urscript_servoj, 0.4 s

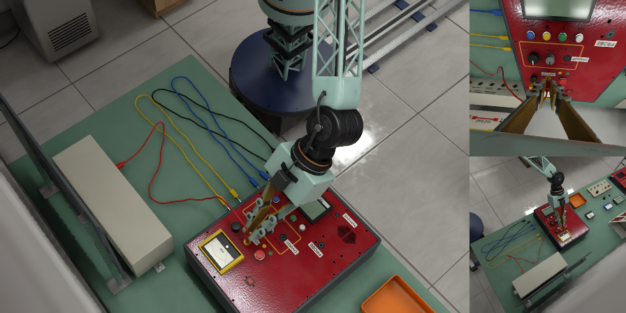R joints -50 55 73 -43 40 86, 821 716 155, 53 -5 -85, 9 100 0, 12. Torso joints 156. Base. Camera 1180 1069 1356, -32 -39 -87, -78 63 1
servoj([-0.8751, 0.9628, 1.2782, -0.7429, 0.7044, 1.4978])
rq_move(238)
set_torso([0.156])
set_base([0.000, 0.000, 0.0000])

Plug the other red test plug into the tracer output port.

servoj([-0.8744, 0.9758, 1.2776, -0.7471, 0.6953, 1.5057])
rq_move(255)
